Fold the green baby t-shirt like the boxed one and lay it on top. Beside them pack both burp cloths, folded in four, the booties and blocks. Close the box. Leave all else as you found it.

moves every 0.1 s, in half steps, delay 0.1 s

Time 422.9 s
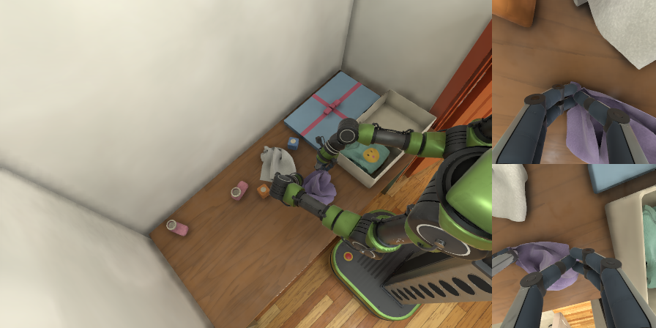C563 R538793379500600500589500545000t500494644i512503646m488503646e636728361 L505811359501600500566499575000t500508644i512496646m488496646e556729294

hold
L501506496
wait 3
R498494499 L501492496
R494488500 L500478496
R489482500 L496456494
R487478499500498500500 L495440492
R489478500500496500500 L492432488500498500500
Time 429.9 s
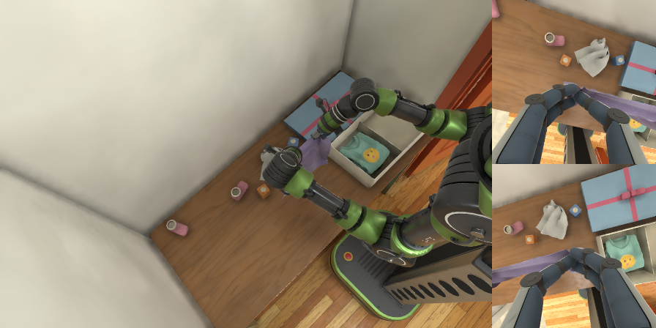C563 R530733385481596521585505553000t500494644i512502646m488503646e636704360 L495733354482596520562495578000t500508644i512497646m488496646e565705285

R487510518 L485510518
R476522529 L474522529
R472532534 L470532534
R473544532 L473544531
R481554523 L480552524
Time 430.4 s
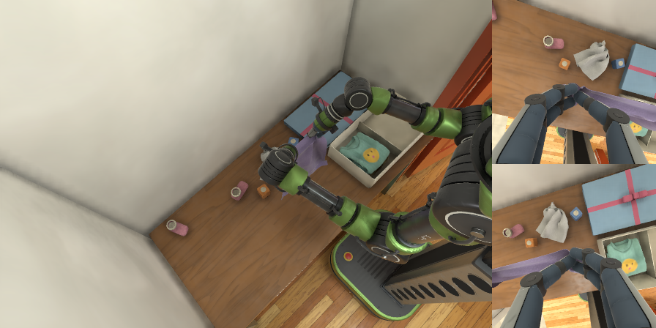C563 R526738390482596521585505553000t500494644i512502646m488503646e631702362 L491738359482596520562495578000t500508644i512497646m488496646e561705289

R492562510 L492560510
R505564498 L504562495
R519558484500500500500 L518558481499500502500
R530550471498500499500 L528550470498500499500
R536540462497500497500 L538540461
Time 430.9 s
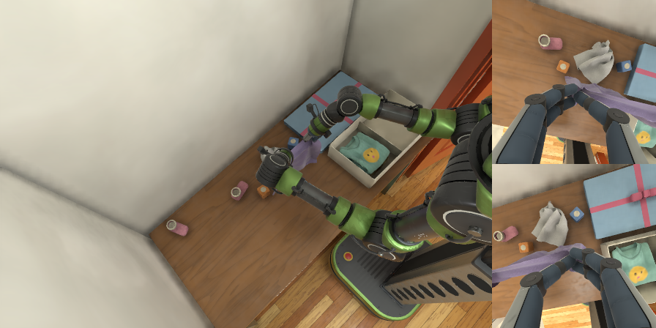C563 R524749391482596521585505553000t500494644i512502646m488503646e632703362 L489749360482596520562495578000t500508644i512497646m488496646e561705288

R542536456 L541534456496500499500
R543532454497500497500 L543532454496500499500
R543534454 L541532454497500497500
R541536456497500497500 L541536456497500497500
R540540457495500496500 L540538457495500496500
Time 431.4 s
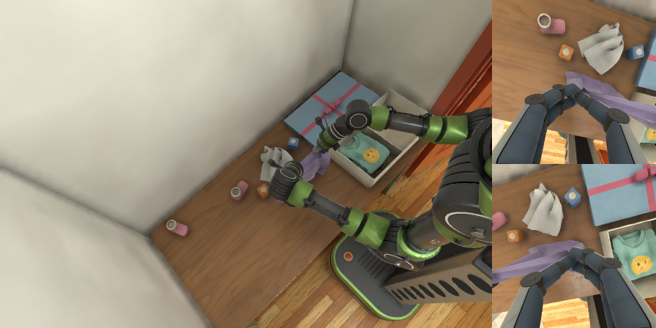C563 R533758382484597519585504553000t500494644i512502646m488503646e640704359 L498758351483597518562496578000t500508644i512497646m488496646e570705282

R538542461495500496500 L539542459495500496500
R538544461495500496500 L537544460493500495500
R538546463495500496500 L534546462495500496500
R536548462495500496500 L534548462495500496500
R536550462495500496500 L533548463495500496500
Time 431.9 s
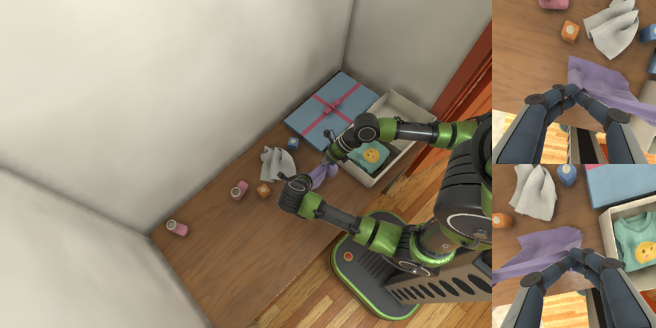C563 R541768372487598515585503553000t500494644i512502646m488503646e648705356 L506768341487598514562497578000t500508644i512497646m488496646e579704278

R533550465495500496500 L533548463495500496500
R531548469495500496500 L530546466495500496500
R528544472495500496500 L528544470495500496500
R522536476 L522536476
R517526483 L517528483
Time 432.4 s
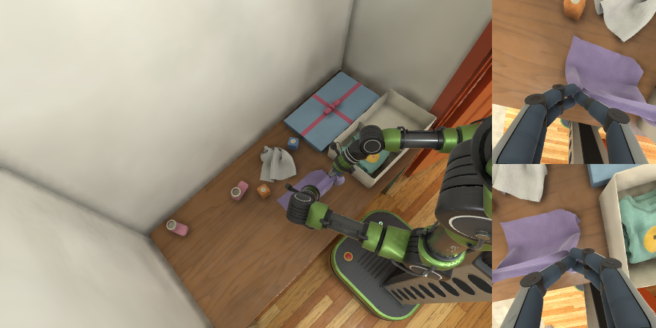C563 R547778366490599512585503553000t500494644i512502646m488503646e651705356 L512777335490599512562497578000t500508644i512497646m488496646e582704277

R511514489498500499500 L509516488498500499500
hold
R505502498
hold
L502498501
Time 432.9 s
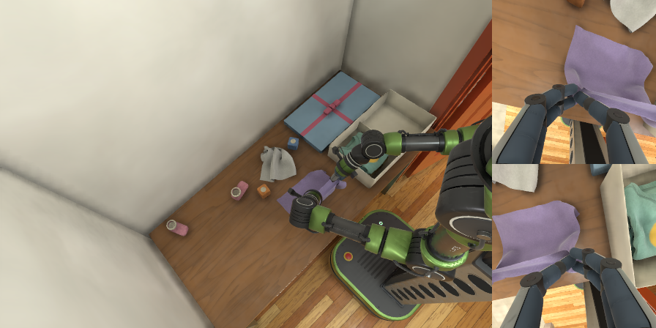C563 R549781363490599511585503553000t500494644i512502646m488503646e652705355 L514781332491599510562498578000t500508644i512497646m488496646e583704276

hold
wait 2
R495484509502500501500 L493484508501500503500
R486468520504500501500 L485468518503500503500
R475448533505500504500 L475448533505500504500
R468436544505500504500 L468436544507500505500
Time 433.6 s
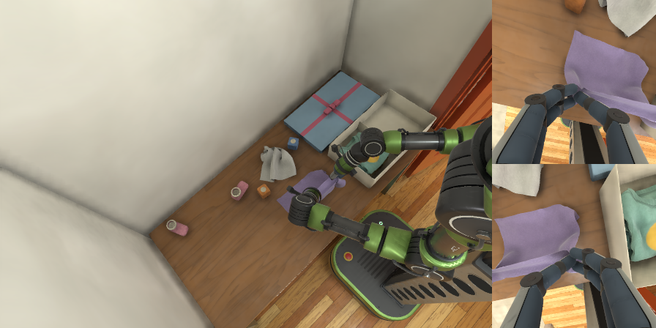C563 R547778366490599512585502553000t500494644i512502646m488503646e652705356 L512778334490599511562498578000t500508644i512497646m488496646e582704276

R465430553506500507500 L465430553506500507500
R463426559506500507500 L463428557506500507500
R465428559509500505500 L463428559506500507500
R464430561507500505500 L465430559507500505500
R465432564507500505500 L464430561507500505500
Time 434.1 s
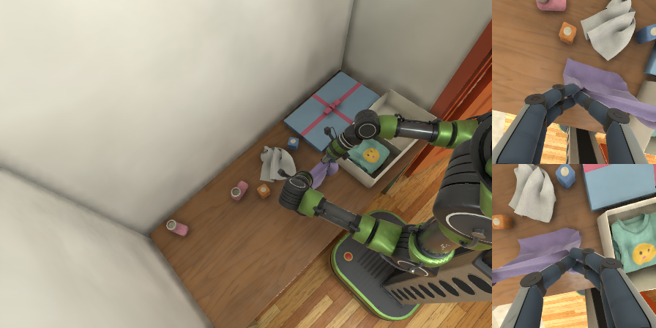C563 R539764377486598516585504553000t500494644i512502646m488503646e647705357 L504764346485598515562497578000t500508644i512497646m488496646e576705279

R466434566507502505500 L465434564507500505500
R469438563507502505500 L469440563505500504500
R473446558505500504500 L473446560505500504500
R481458549505500504500 L479456550505500504500
R486466537 L486468537
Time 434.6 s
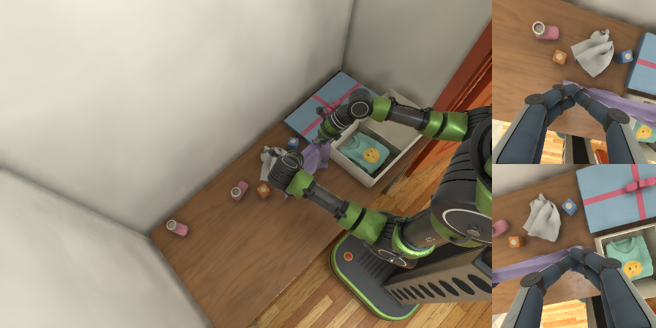C563 R532751391483596520585504553000t500494644i512502646m488503646e639704360 L497751360483597519562496578000t500508644i512497646m488496646e567705285

R494480521 L494480521
hold
R501496503
hold
hold
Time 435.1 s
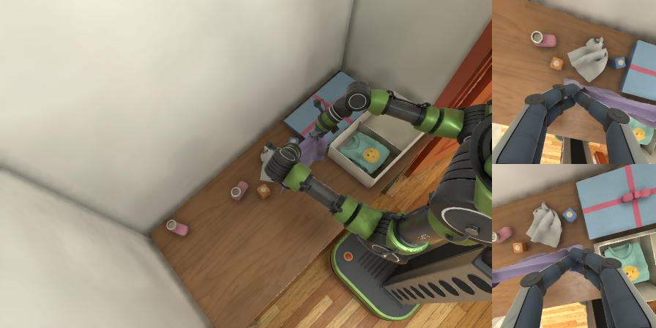C563 R530747395482596521585505553000t500494644i512502646m488503646e636703362 L496748364482596520563495578000t500508644i512497646m488496646e564705287

hold
hold
hold
hold
hold
